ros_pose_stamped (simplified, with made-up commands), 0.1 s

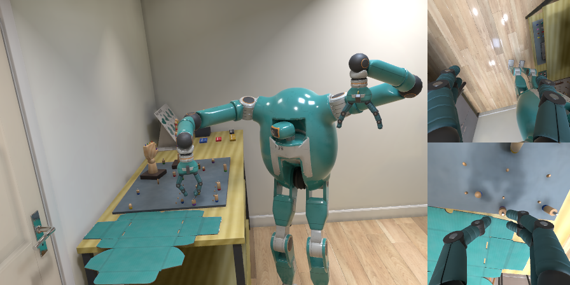R 567 -326 924, 0 -1 -100, -52 85 -1, 26, tips 0 -22 146, 12 20 146, -12 21 147. L 368 348 1178, 0 0 -100, 0 -100 0, 126, tips 0 75 145, 12 -74 147, -12 -74 147. Base. Camera 1920 511 1560, -86 -44 -26, -43 90 -11
right_pose: {position: {x: 0.5671, y: -0.3262, z: 0.9242}, orientation: {x: 0.271, y: -0.963, z: 0.007, w: 0.002}}
right_gripper: {position: 0.0256}
right_thumb: {thumb_x: 0.0000, thumb_y: -0.0220, thumb_z: 0.1457}
right_index: {index_x: 0.0115, index_y: 0.0205, index_z: 0.1463}
right_middle: {middle_x: -0.0115, middle_y: 0.0209, middle_z: 0.1468}
left_pose: {position: {x: 0.3679, y: 0.3483, z: 1.1777}, orientation: {x: 1.000, y: -0.001, z: 0.000, w: 0.002}}
left_gripper: {position: 0.1261}
left_thumb: {thumb_x: 0.0000, thumb_y: 0.0751, thumb_z: 0.1454}
left_index: {index_x: 0.0115, index_y: -0.0741, index_z: 0.1465}
left_middle: {middle_x: -0.0115, middle_y: -0.0741, middle_z: 0.1465}
base: {forward: 0.0000, left: 0.0000, turn_left: 0.000}

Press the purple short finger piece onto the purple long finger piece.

right_pose: {position: {x: 0.5671, y: -0.3261, z: 0.9232}, orientation: {x: 0.271, y: -0.963, z: 0.007, w: 0.001}}
right_gripper: {position: 0.0258}
right_thumb: {thumb_x: 0.0000, thumb_y: -0.0220, thumb_z: 0.1458}
right_index: {index_x: 0.0115, index_y: 0.0208, index_z: 0.1464}
right_middle: {middle_x: -0.0115, middle_y: 0.0205, middle_z: 0.1469}
left_pose: {position: {x: 0.3680, y: 0.3484, z: 1.1774}, orientation: {x: 1.000, y: -0.001, z: -0.001, w: 0.002}}
